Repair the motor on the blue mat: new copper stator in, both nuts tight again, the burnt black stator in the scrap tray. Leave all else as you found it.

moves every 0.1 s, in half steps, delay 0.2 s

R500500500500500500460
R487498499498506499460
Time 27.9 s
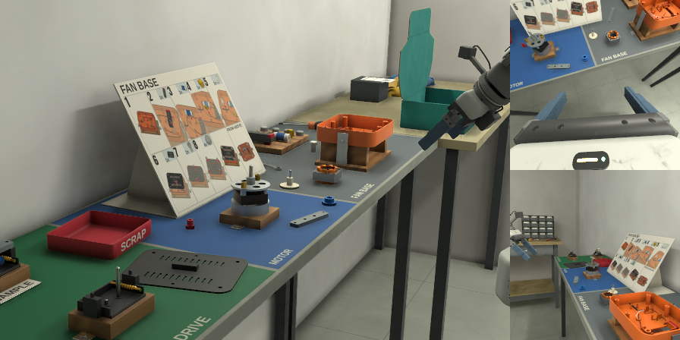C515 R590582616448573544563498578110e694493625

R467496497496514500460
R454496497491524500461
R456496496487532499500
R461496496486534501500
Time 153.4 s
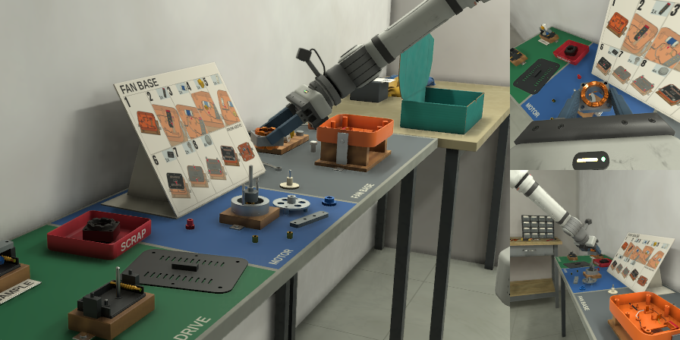C515 R505585621422559477472500596055e627499621

R484540472500494500500
R495546493
R500544500
R502530501
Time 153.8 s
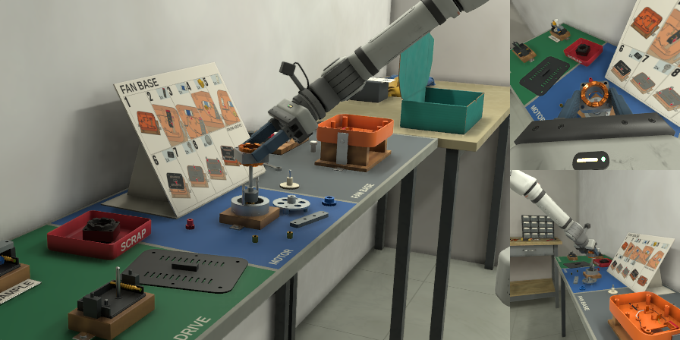C515 R500593613424559473466500594055e620503619

R502512501
hold
hold
hold
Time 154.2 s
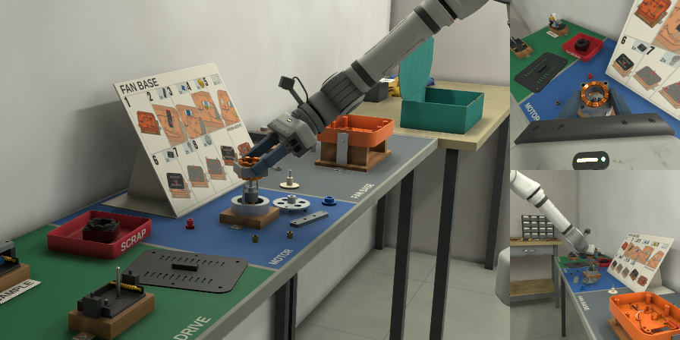C515 R500597613424559473466500594055e618504620

R502508501
R502516501
R500516500
R500508500497498501500
R503506499
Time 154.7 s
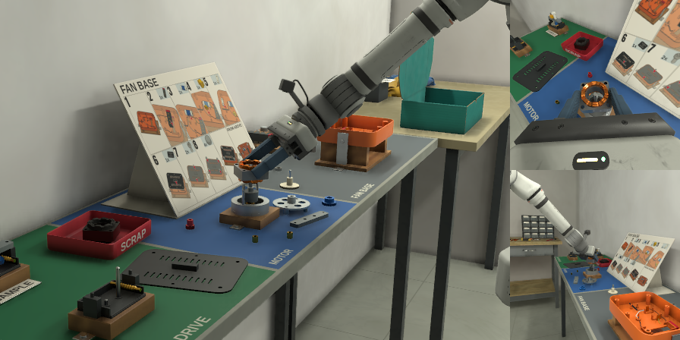C515 R500600613424559473466500594055e616505620

R502506501500500500500
hold
hold
R500498500
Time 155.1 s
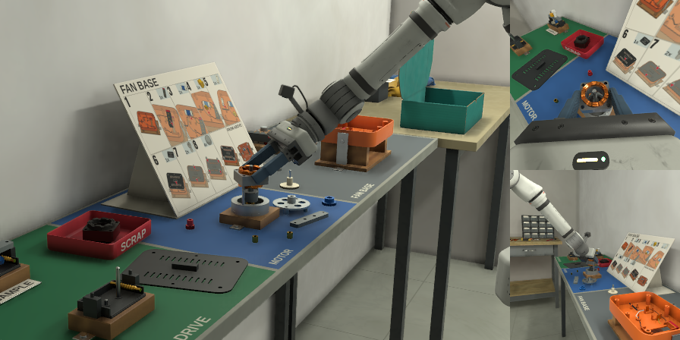C515 R500601613424559472466500594055e615506620

hold
R500500500
R502508501
R502518501
R502524501
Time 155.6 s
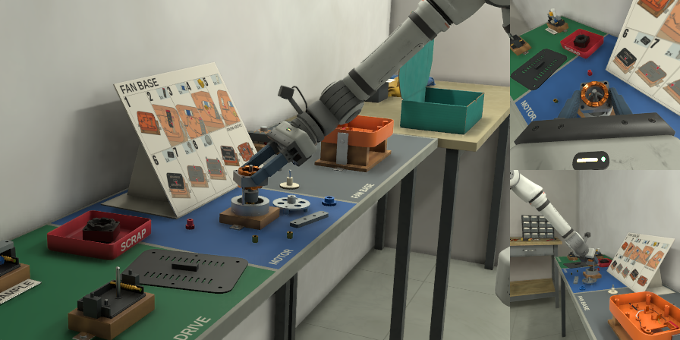C515 R500602613424559472466500594055e615506620

R501524498
R501522498
R500522500
R502518501
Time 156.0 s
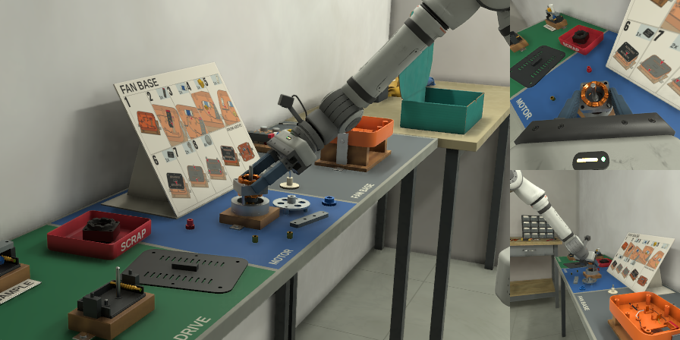C515 R500607613424559472466500594055e612508621

R502514501500500500517
hold
R501504498
hold
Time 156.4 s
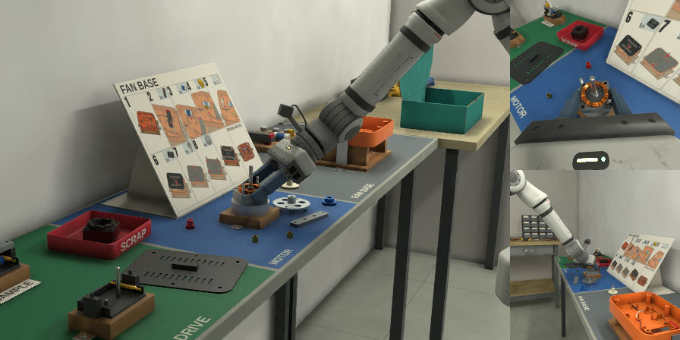C515 R500610613424559472466500594055e610509621

hold
hold
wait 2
R500476500
R501452503
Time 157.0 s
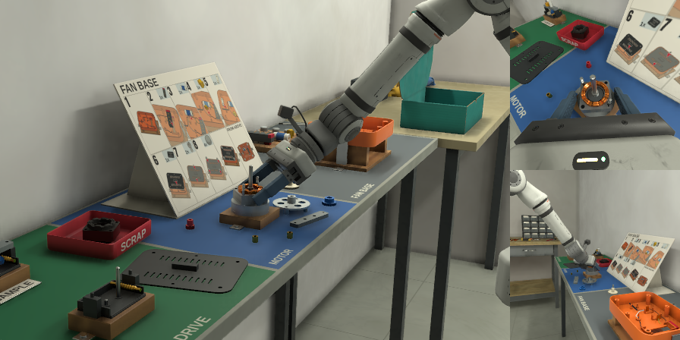C515 R500611613424559472466500594072e610509621

R502434504
R509436508
R533458528499498502500
R560486552499496502469
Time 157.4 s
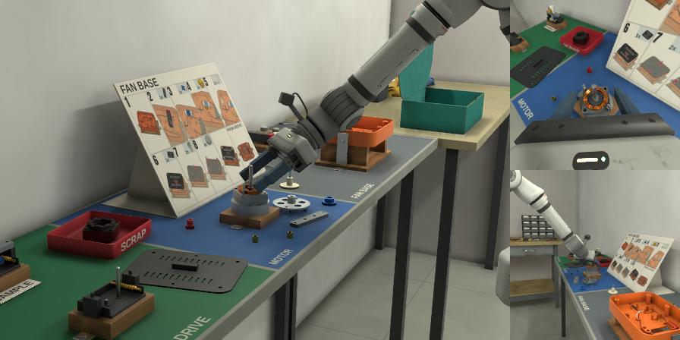C515 R501601614424559472466500594072e616505620

R573508567
R574518565500498500500
R561532551500496500500
R544546536500494500500
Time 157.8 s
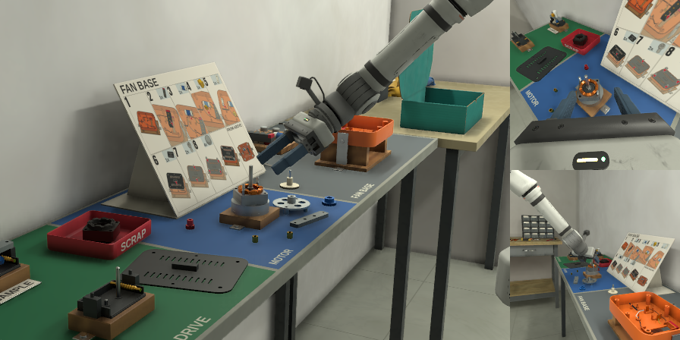C515 R513599624424558471464500593064e625501625

R523554520
R510550510500496500500
R503532502
R502516501
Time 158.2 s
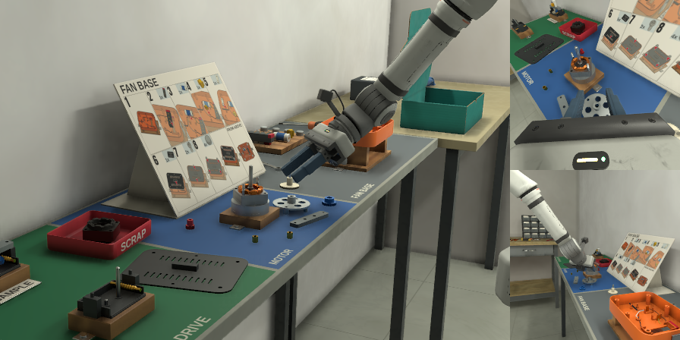C515 R521608631425557468462500592041e621503630

hold
hold
hold
R501512498
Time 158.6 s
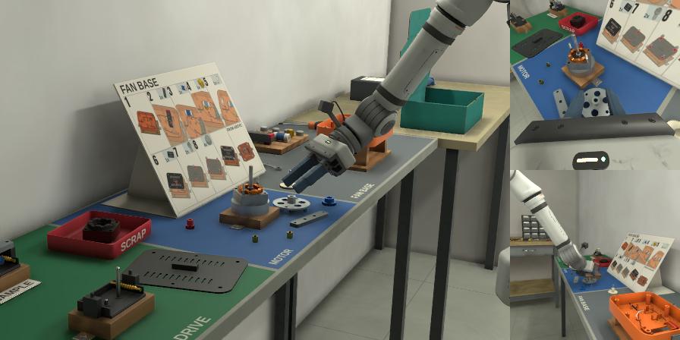C515 R522611631425557468461500592041e620504631

R501524498500500500486
R501530498
R500526500
hold
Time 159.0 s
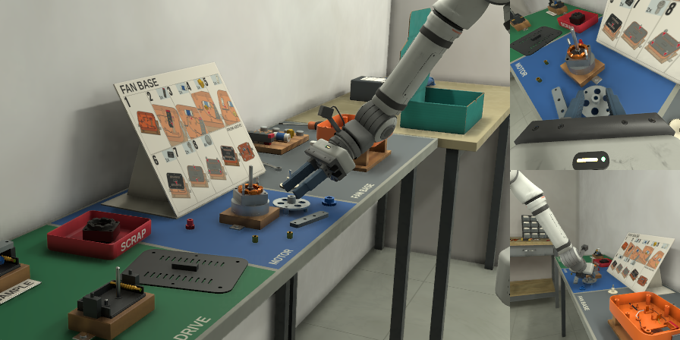C515 R522615631425557468461500592040e617506632

R500504500
hold
R500500500500500500474
R500500500
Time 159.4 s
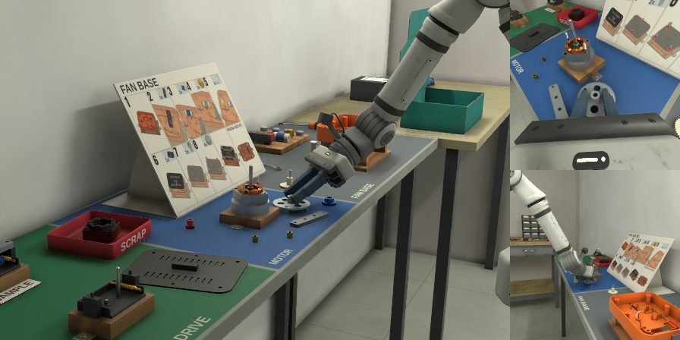C515 R522617631425557468461500592027e616507632

hold
hold
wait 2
R500474500
R500444500500502500500
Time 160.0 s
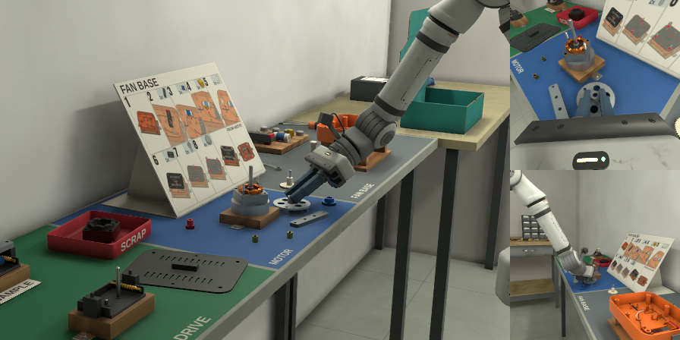C515 R522617631425557468461500592016e616507632

R497412498502506501500
R491398492502508501500
R475394479499506502500
R460402466499504502500
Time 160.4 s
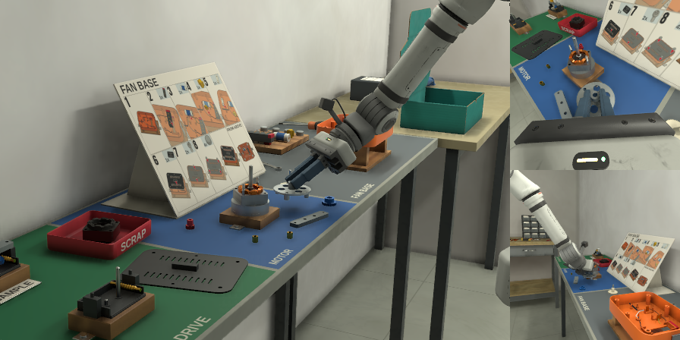C515 R521604631424557470463500593016e627500627

R442418453
R433434444
R434458442
R442482449
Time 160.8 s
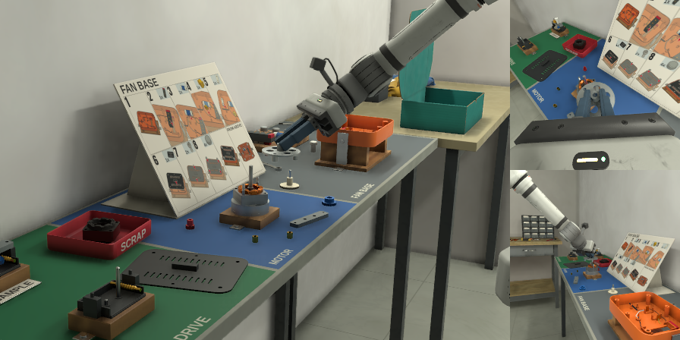C515 R512585623423557472465500594016e630498622

R461510467
R478532483500502500500
R492542493
R498538496
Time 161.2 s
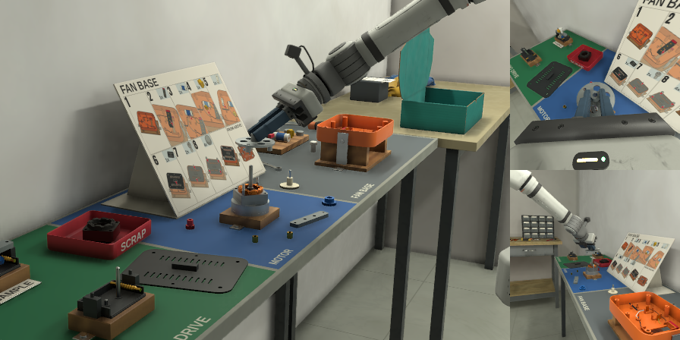C515 R501584614423557472465500594016e624500619

R502526501
R502512501
hold
R500500500
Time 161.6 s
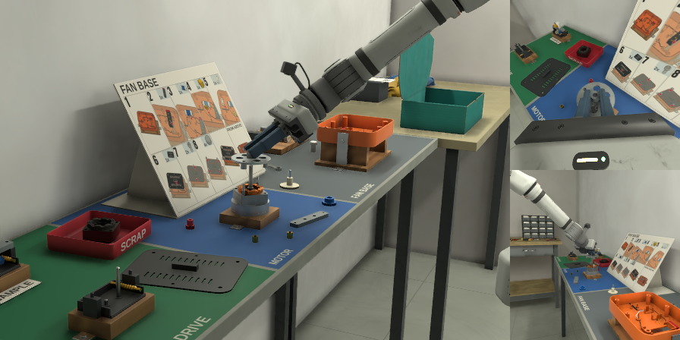C515 R501590613423557472466500594016e621502620

hold
hold
R500506500
R500510500
R500512500
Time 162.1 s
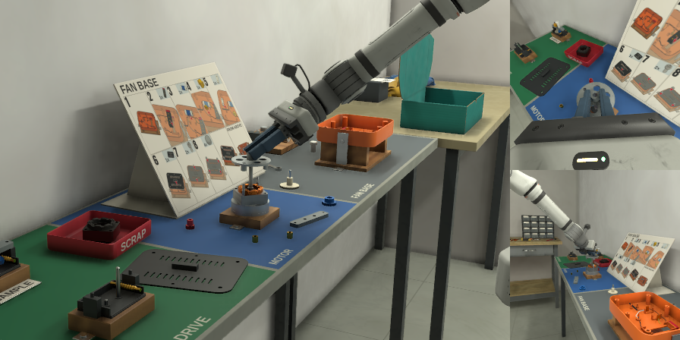C515 R501591613423557472466500594016e620502620

R500508500
R500508500
R500508500
hold
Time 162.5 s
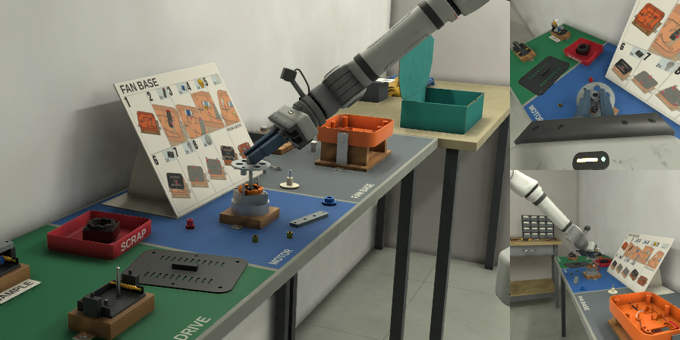C515 R500593613423557472466500594016e619503620

hold
hold
R500510500
R500520500
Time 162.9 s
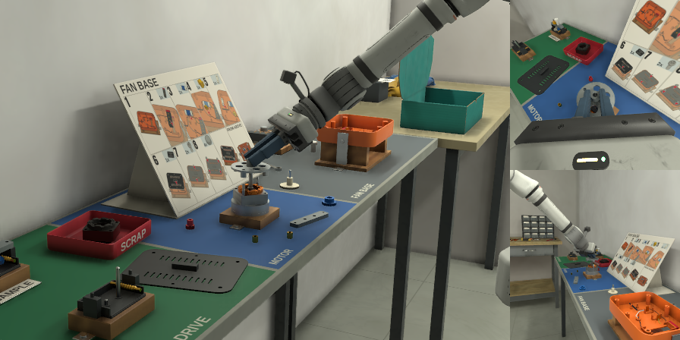C515 R500594613423557472466500594016e619503620

R500526500
R502526501
R502526501
R500526500
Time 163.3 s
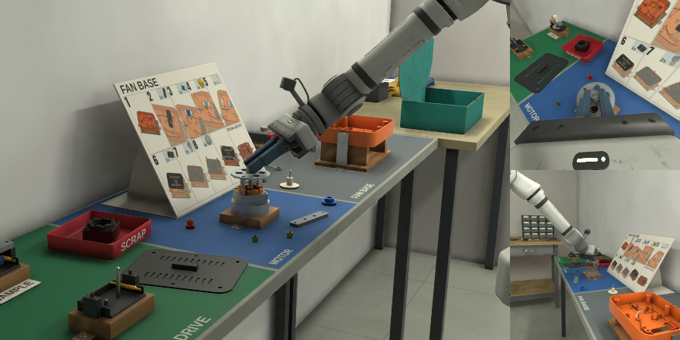C515 R501598613423557472466500594016e617505620

R498520499
R501514498498500499518
hold
R500504500
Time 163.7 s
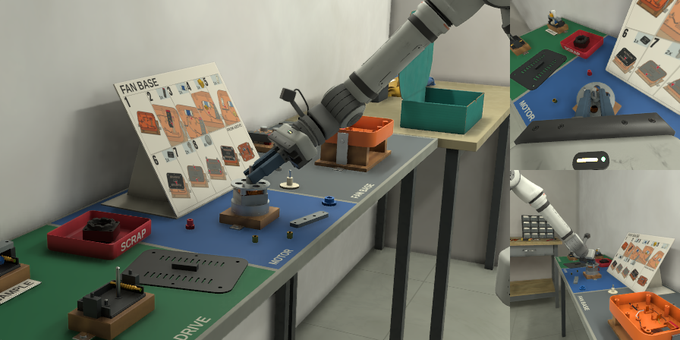C515 R500603613423557472466500594016e614506621

hold
hold
hold
hold
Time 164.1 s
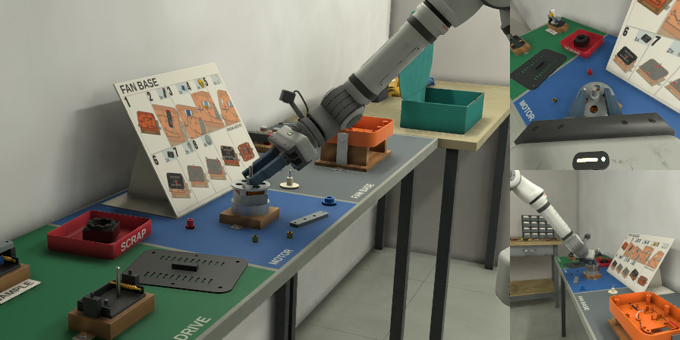C515 R500603613423557472466500594034e614506621

hold
R500474500
R501450498500502500500
R501436494499508502500
R497440485499514502492
R495462472498524496500
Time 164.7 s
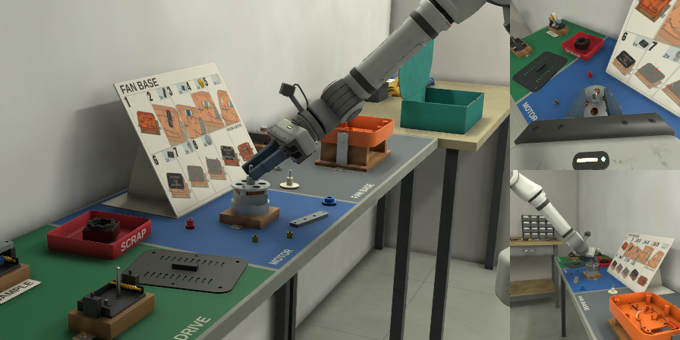C515 R501597613423557473467500594034e619503619

R497484461496532491500
R498498455494536487500
R499500453492536486500
R500502456492534486500
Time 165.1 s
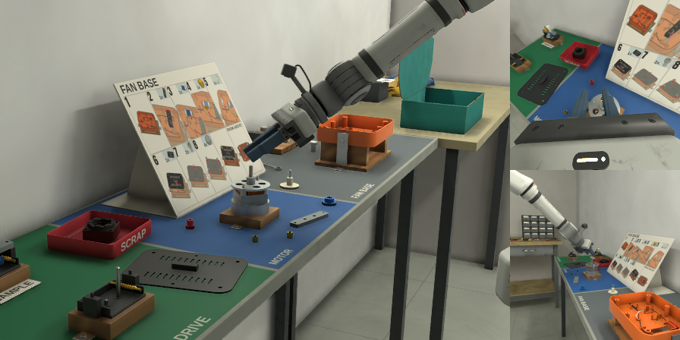C515 R500590607421560486485503599026e622501613

R499504458490534485500
R499506461489534482500
R501510462489532482500
R503512467488532481500
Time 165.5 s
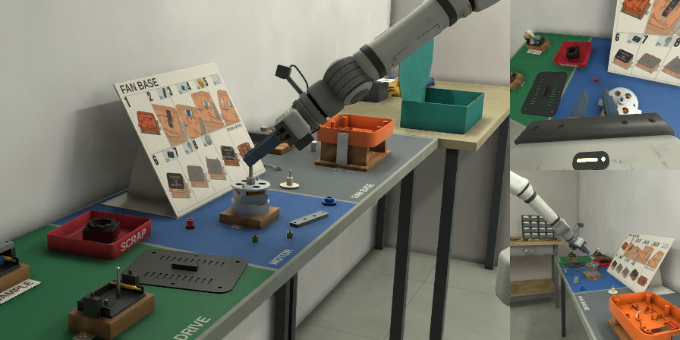C515 R499591598426568502512510599026e621502606

R502516471489532480500
R503518474489530480500
R504520477487528479500
R504520481487528479500
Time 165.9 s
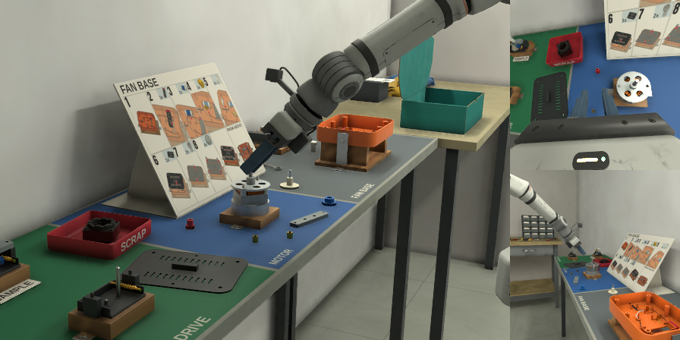C515 R500594591438578512536515592026e616505601

R505524482485528478500
R505526482485528478500
R505526487486526476500
R506528490486526476500
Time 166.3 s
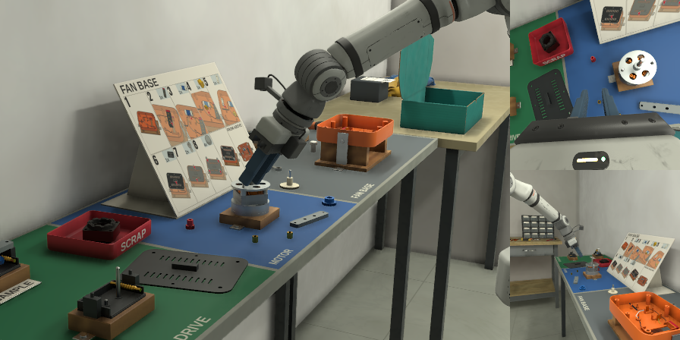C515 R500598587454588514557516581026e610510599

R508530491484526475500
R507530492484524475500
R506532494483524474500
R506536494484522472500
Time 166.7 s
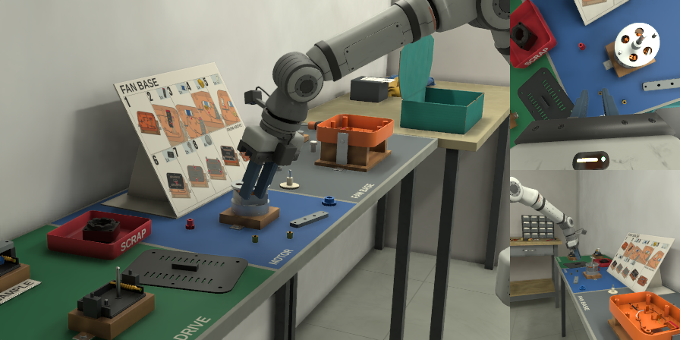C515 R502604585473596511574513566026e602517598

R507538495485520473500
R506542497488516477500
R505542498492512482500
R503530499494506490500
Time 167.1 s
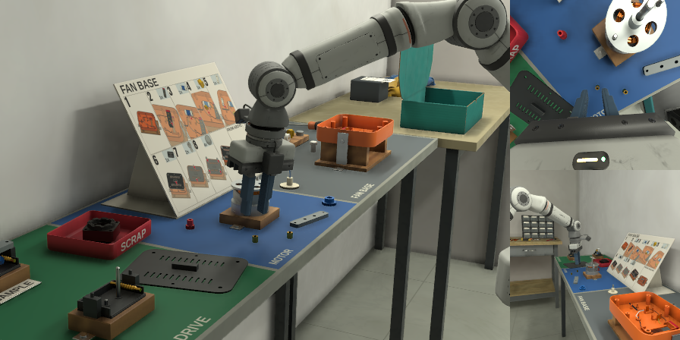C515 R503612584493600503585504553026e593526599

R500514500
R502502501500500500500
hold
hold
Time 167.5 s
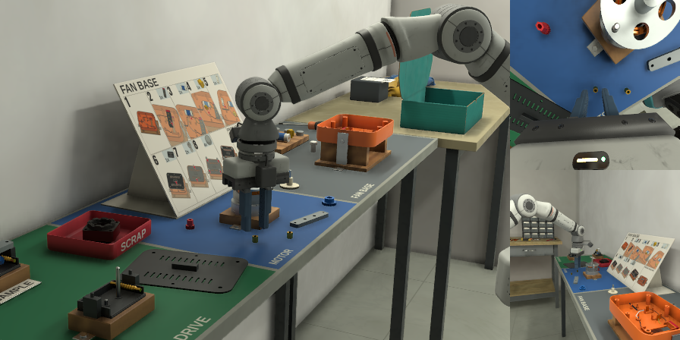C515 R503617584500600500587500549026e591529599

hold
R500512500
R500524500500500500493
R500528500
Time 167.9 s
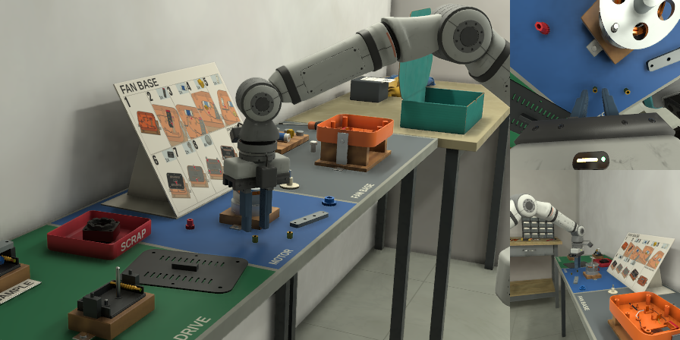C515 R504618584500600500587500549026e590529599

R500522500
R503512499
R500504500
hold
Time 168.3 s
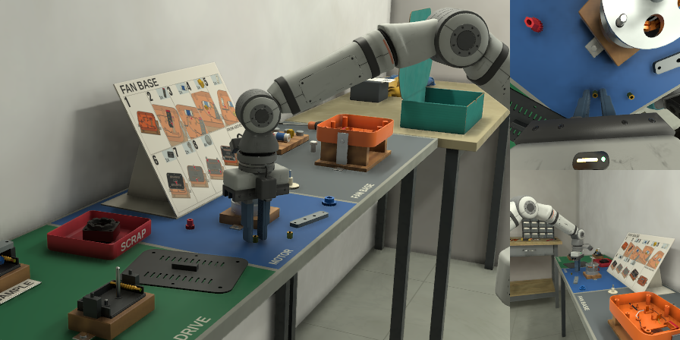C515 R504623584500600500587500549019e589531599

R500500500500500500481
hold
hold
hold
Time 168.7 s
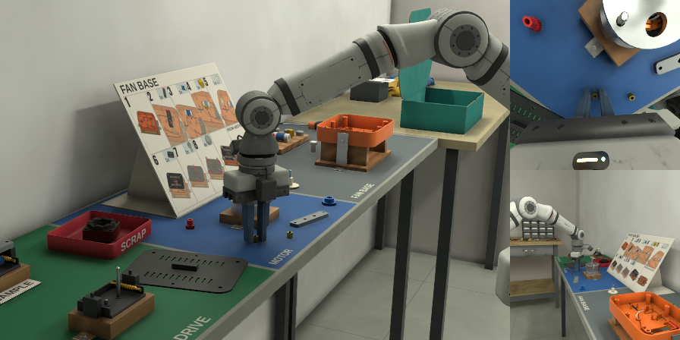C515 R504623584500600500587500549010e589531599

hold
hold
R499476502500496500500
R499454502500490500500
R499442506500480500500
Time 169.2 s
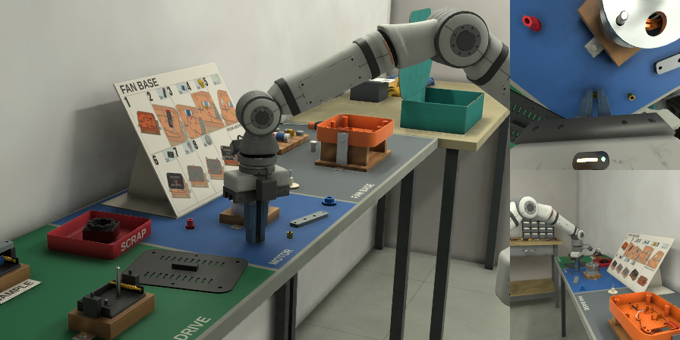C515 R504622584500600500586500550009e590530599

R498446512500470500500
R494448522500466500500
R496450528500464500500
R493456537500464500500
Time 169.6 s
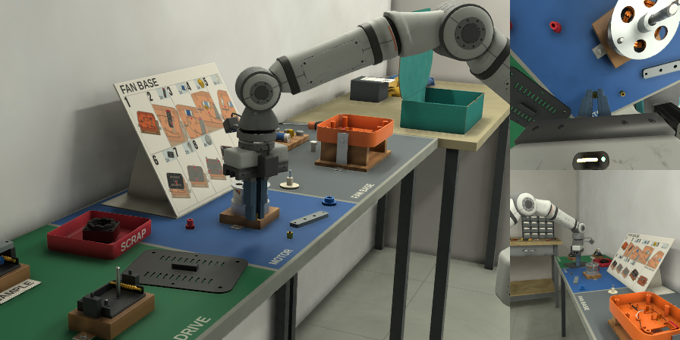C515 R503610586500600500575500566009e592527600

R489458544500464500500
R485462554500466500500
R483468562500466500500
R484476565500466500500
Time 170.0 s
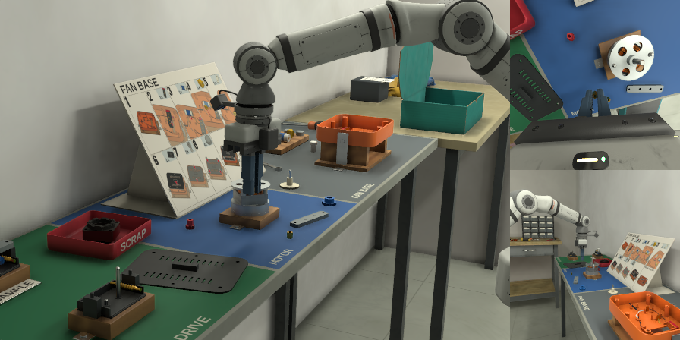C515 R501601595500600500556500583009e592526605

R485488558500468500500
R491506536500478500500
R496522519500488500500
R499520506
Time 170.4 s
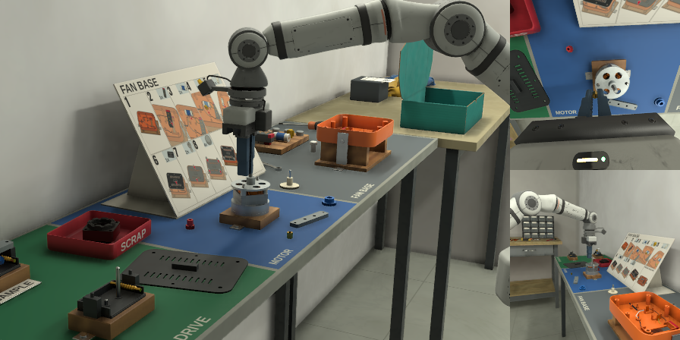C515 R498599607500600500536500593009e590528610

R499510502
hold
hold
hold
